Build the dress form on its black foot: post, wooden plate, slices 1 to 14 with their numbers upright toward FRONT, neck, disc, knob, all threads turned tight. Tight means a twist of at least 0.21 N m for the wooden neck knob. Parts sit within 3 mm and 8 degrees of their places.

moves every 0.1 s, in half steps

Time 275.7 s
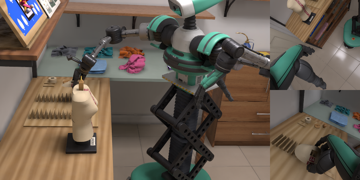C524 R421694696466594493481500598041t515508625i515585626m507544563r490542556l478541551e474635750 L581636538533594491591466475096t515512623i521394624m504394625r487393622l472396602e648614578

R525414430500472500500
R527414422500468500500
R529418416502466500500
R529422414502466500500
R531424412500464500500e487472454
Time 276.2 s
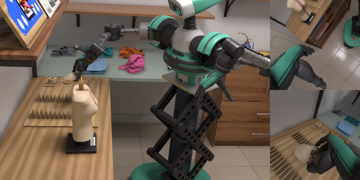C524 R428674676470594485454500589041t514508625i515585626m507544563r490542556l478541551e471629743 L581636538533594491591466475096t515512623i521394624m504394625r487393622l472396602e648614578

R531426410500464500500
R531426410500464500500
R529426410498464500500
R529426410498462500500
R529428410500462500500e499454448
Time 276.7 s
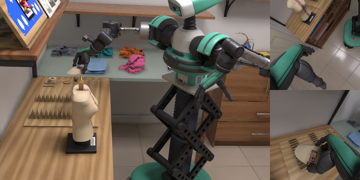C524 R436656653476594476429500570041t514508625i515585626m507544563r490542556l478541551e469623731 L581636538533594491591466475096t515512623i521394624m504394625r487393622l472396602e648614578

R529432406500462502500t502517498i501483498m500501500r499501499l500501500e501446446
R527436404500460502500e505448446
R527444402500458500500e507468444
R523446400498458500500e511470442
R521458400498458500500
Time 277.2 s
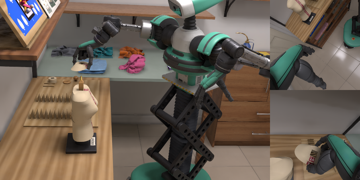C524 R442641628486594469409500542042t515508624i515585625m507545563r489543556l478542551e471612717 L581636538533594491591466475096t515512623i521394624m504394625r487393622l472396602e648614578

R517464402498458500500
R513474402500458500500
R511478402498458500500
R509486404498458502500
R507492406498460502500
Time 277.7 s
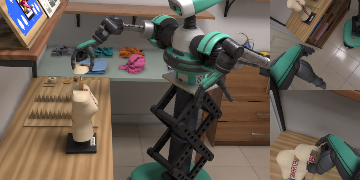C524 R446635603498594467400500506042t516508624i515585625m507545563r489543556l478542551e475609703 L581636538533594491591466475096t515512623i521394624m504394625r487393622l472396602e648613578

R505496418498464500500
R503498436498472500500
R501500462498482500500e512494476
R500500484e504496492
hold
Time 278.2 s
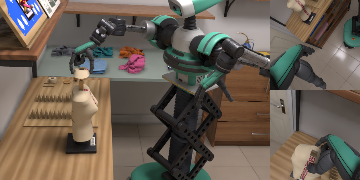C524 R447635591504594466401500489042t516508624i515585625m507545563r489543556l478542551e479609694 L581636538533594491591466475096t515512623i521394624m504394625r487393622l472396602e648614578

hold
hold
R498518502500504502500
R496534502500506504500
R496544502500506502500
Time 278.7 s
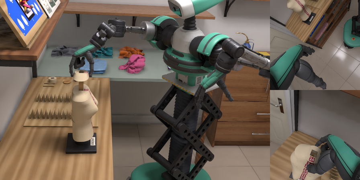C524 R446639592502594466400499491042t516508624i515585625m507545563r489543556l478542551e479610694 L581636538533594491591466475096t515512623i521394624m504394625r487393622l472396602e648614578

R496538502
R500536500t500518499
R500534500
R502534500
R500534500
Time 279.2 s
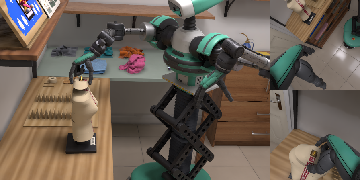C524 R446648592502594466400499492042t515508624i515585625m507545563r489543556l478542551e478615695 L581636538533594491591466475096t515512623i521394624m504394625r487393622l472396602e648614578

R500532500
R500526500e500506500
R500516502e500500500
R500506502t501513499i501487499
Rt500505500i500496500
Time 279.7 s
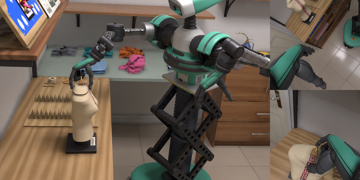C524 R446653592501594466400499492042t515508624i515585625m507545563r489543556l478542551e478617695 L582636538533594491591466475096t515512623i521394624m504394625r487393622l472396602e648613578

Rt500499500i500501500
Rt500499500i500501500
R500498500t500498500i500502500
Rt500498500i500502500
Rt500493500i500507500m500499504r500499504l501498502
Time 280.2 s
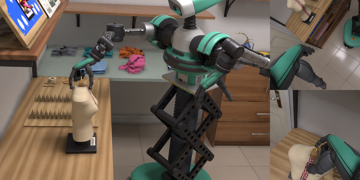C524 R446653592501594466400499492046t515505624i515588625m507545563r489543556l478542551e478617695 L581636538533594491591466475096t515512623i521394624m504394625r487393622l472396602e648613578

Rt500491500i500509500m500498507l500499502
Rm500498507r500498507l500499504
Rm499500506l500499503
Rm499500505r500500504l501498504
Rr500500502l501498503
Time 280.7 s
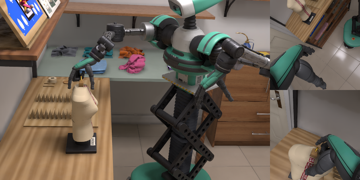C524 R446653592501594466400499492058t515497624i515596625m506543573r490541564l478539557e478617695 L581636538533594491591466475096t515512623i521394624m504394625r487393622l472396602e648613578

Rm500500502r500500502l501499503
hold
Rr500500502
Rl500500501
R500486500
R502464500
R502436502500498500500
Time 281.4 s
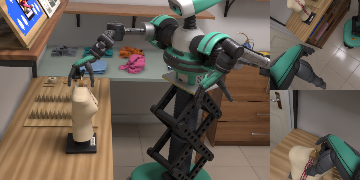C524 R446648592502594466400499492058t515497624i515596625m506544574r490541566l478539559e478616695 L581636538533594491591466475096t515512623i521394624m504394625r487393622l472396602e648613578

R500418504500496498500
R490424526500500498500t501505500i500495500
R477452560500506498500e481476546
R463486590500512500500t500505500i500495500
R457510605500516500500t500503500i500497500r500500499
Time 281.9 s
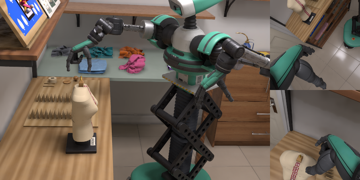C524 R441637604501594466400499496050t515502624i515591625m506544574r490541566l478539559e475610703 L581636538533594491591466475096t515512623i521394624m504394625r487393622l472396602e648613578

R455524609500518500500t500509501i500491501m500500498r500500498l501501499
R455526609500518498500t500501500i499500500m501500500r500499500l501500500e477514592
R455526609500518498500i500502500m500500501
R457526609502518500500m500500501r500500501l500500501
R457524609502518500500
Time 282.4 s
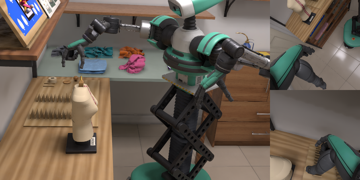C524 R430643631495594466401500512048t515504624i515590626m506544574r490540566l479539560e470614726 L581636538533594491591466475096t515512623i521394624m504394625r487393622l472396602e648614578

R457526609502518500500
R455528609500518500500e507510584
R455526607500516500500
R455526607500516498500
R457526609502518498500
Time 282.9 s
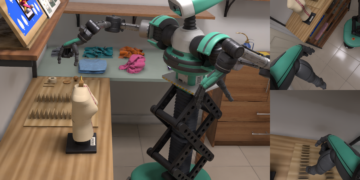C524 R419650658491594467404500527048t515503624i515590626m506544574r490540566l479539560e472618747 L581636538533594491591466475096t515512623i521394624m504394625r487393622l472396602e648614578

R455526609502518500500
R455526607500518500500
R455526607500518500500e527502562
R457526609500518500500
R457526609500518500500
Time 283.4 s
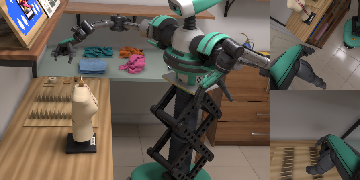C524 R408656685486594469409500541048t515503624i515590626m506544574r490540566l479539560e478620764 L581636538533594491591466475096t515512623i521394624m504394625r487393622l472396602e648614578

R457528609500518500500
R455526607500518500500
R455526607500518500500
R455528607500518500500
R457534607502518500500
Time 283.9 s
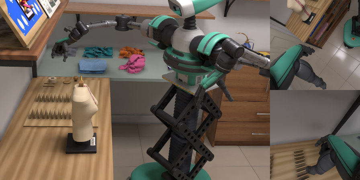C524 R397663712482594471416501555048t515503624i515590626m506544574r490540566l479539560e485621774 L581636538533594491591466475096t515512623i521394624m504394625r487393622l472396602e648614578

R457538605502518500500
R459544601500518500500
R459550599500520502500
R461558597500520502500
R461564593500518500500
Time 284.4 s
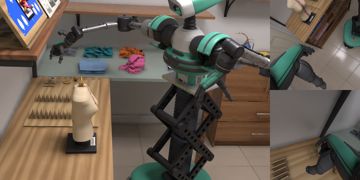C524 R387676737477594475426500567048t515503624i515590626m506544574r490540566l479539560e489623778 L581636538533594491591466475096t515512623i521394624m504394625r487393622l472396602e648614578

R463568588500518500500
R465572584500518500500
R465578582500520500500e484512480
R467580578500518500500e480514474
R469582572500518502500
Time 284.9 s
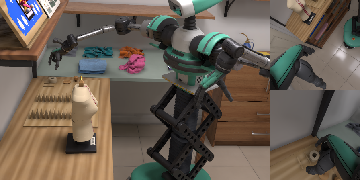C524 R378695759474594478437501578048t515503624i515590626m506544574r490540566l479539560e486626775 L581636538533594491591466475096t515512623i521394624m504394625r487393622l472396602e648614578

R475574562502516502500
R481558546502512500500
R488534528500508500500
R496516512
hold
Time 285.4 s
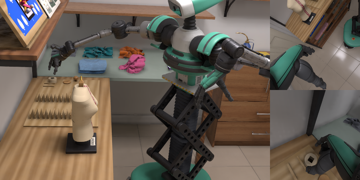C524 R375705767472594480443500582048t515503624i515590626m506544574r490540566l479539560e482631769 L581636538533594491591466475096t515512623i521394624m504394625r487393622l472396602e648614578

hold
hold
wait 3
R500500498
hold
hold
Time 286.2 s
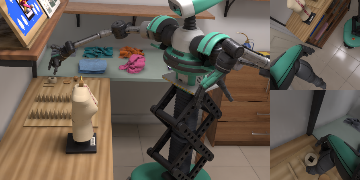C524 R375705767472594480443500582048t515503624i515590626m506544574r490540566l479539560e482631769 L581636538533594491591466475096t515512623i521394624m504394625r487393622l472396602e648614578

hold
R502518502
R502538502
R502552500
R502552500
R502548500
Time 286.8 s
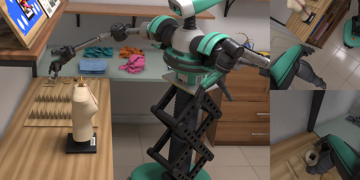C524 R375714767472594480443500582048t515503624i515590626m506544574r490540566l479539560e481635765 L581636538533594491591466475096t515512623i521394624m504394625r487393622l472396602e648614578

R502538502
R500522500
hold
hold
Rt500503500i500498500
Rt500505500i500496500
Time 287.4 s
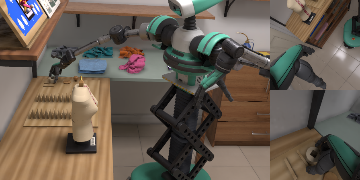C524 R375719767472594480443500582048t515504624i515590626m506544574r490540566l479539560e480638763 L581636538533594491591466475096t515512623i521394624m504394625r487393622l472396602e648614578

Rt500505500
Rt500505500i500496500
Rt500504500i500496500
Rt500504500i500496500
Rt500504500i500496500
Ri500496500
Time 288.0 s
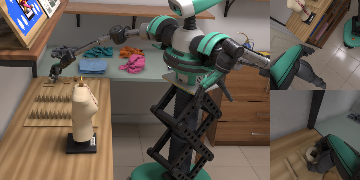C524 R375719767472594480443500582034t515513624i515581626m506544574r490540566l479539560e480638763 L581636538533594491591466475096t515512623i521394624m504394625r487393622l472396602e648614578

Rt500503500i500496500
Rt500503500i500495500
Rt500504500i500495500
Rt500502500i500497500
Rt501509499i501491499m500500498r500500498l500500498
Rt501516497i501485497m500500497r500500497l501500497
Rt501517497i501483497m500500497
Rt501519497i502482497m500500497r500500497l501501497
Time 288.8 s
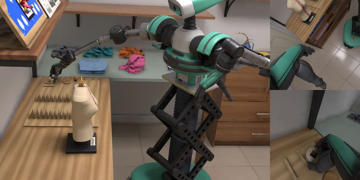C524 R375719767472594480443500582030t515516624i515577625m506544571r490540564l479539557e480638763 L581636538533594491591466475096t515512623i521394624m504394625r487393622l472396602e648614578

Rm500500497r500500497
Rm500500497l500500498
Rm500500497r500500497l500500498
hold
R502486498m500500497r500501497l500501498
R502462494
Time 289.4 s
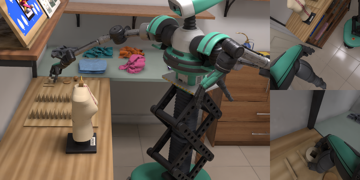C524 R375718767472594481443500582030t515516624i516577626m506544566r490540559l479540553e480637763 L581636538533594491591466475096t515512623i521394624m504394625r487393622l472396602e648614578

R506434486500498500500m500500497r500501498l500501498
R514418474500494500500
R521412458500492500500
R529414442500490500500m500501499r500501499l500501499
R535420428500486500500
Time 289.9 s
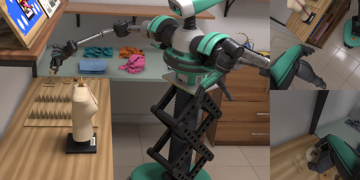C524 R379700759472594479440500580030t515516624i516577626m506544563r490542557l478541551e485628774 L581636538533594491591466475096t515512623i521394624m504394625r487393622l472396602e648614578

R541426417500484500500
R547434407500484500500
R549442401500484498500
R551446397500482498500
R551448397500480498500
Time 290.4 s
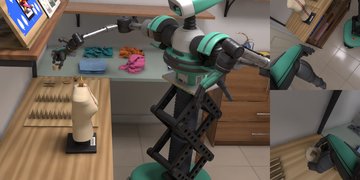C524 R390684737475594476430499571030t515516624i516577626m506545563r490542556l478542551e489624779 L581636538533594491591466475096t515512623i521394624m504394625r487393622l472396602e648614578

R551450395500480500500e496488498
R551450395498482500500
R551450395498482498500
R551452397500482498500
R549450397500482500500
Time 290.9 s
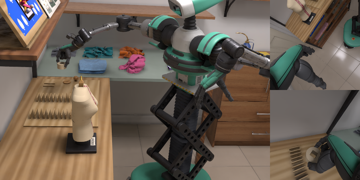C524 R403671711480594473419500559030t515516624i516577626m506545563r490542556l478542551e487623776 L581636538533594491591466475096t515512623i521394624m504394625r487393622l472396602e648614578

R551450397500482500500
R551450397500482498500
R551450399500482498500e469488456
R551450399500482500500e469484452
R551450399500482500500
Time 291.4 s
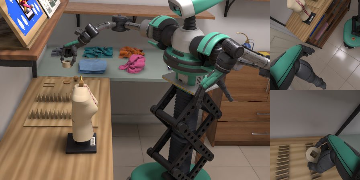C524 R416659685484594470411500546030t515516624i516577626m506545563r490542556l478542551e480621766 L581636538533594491591466475096t515512623i521394624m504394625r487393622l472396602e648614578

R551450397500482500500
R549450397500482500500
R549450397498482500500
R551450397498482498500e477476428
R549450397500480498500
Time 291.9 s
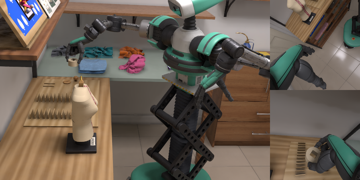C524 R428647659489594468405500532030t515516624i516577626m506545563r490542556l478542551e472617750 L581636538533594491591466475096t515512623i521394624m504394625r487393622l472396602e648614578

R549450395500480500500
R545458393500478500500
R541460389498476500500
R537464388500472500500e499478414
R532468386500470500500e505476414
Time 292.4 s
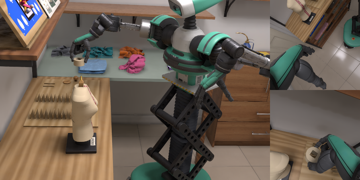C524 R439636632496594466401501513030t515516624i516577626m506545563r490542556l478542551e470612728 L581636538533594491591466475096t515512623i521394624m504394625r487393622l472396602e648613578

R528472384498468502500
R526476382498466502500
R520482382498464500500
R516486382498462500500
R511492396498466500500t502518497r500501499
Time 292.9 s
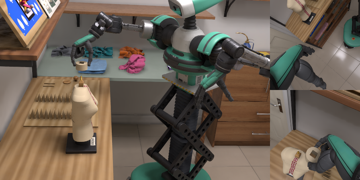C524 R445631603507594467401501483030t515516624i516577626m506545563r490542556l478542551e474609705 L581636538533594491591466475096t515512623i521394624m504394625r487393622l472396602e648614578

R507496418498472502500
R501496450498482502500
R500498478
hold
hold
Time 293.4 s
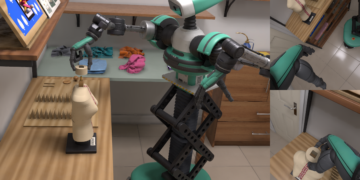C524 R447630591511594468405500469030t516516624i516577626m506545563r490543556l478542551e478609695 L581636538533594491591466475096t515512623i521394624m504394625r487393622l472396602e648614578

hold
R498516502e496498506
R498530502e494506508
R496536504
R498534504
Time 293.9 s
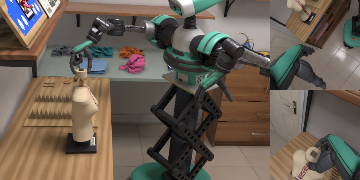C524 R446635591510594467405500469030t516516624i516577626m506545563r490543556l478542551e477610697 L581636538533594491591466475096t515512623i521394624m504394625r487393622l472396602e648613578

R498532502
R500530500
R500530500
R502530500
R500528500
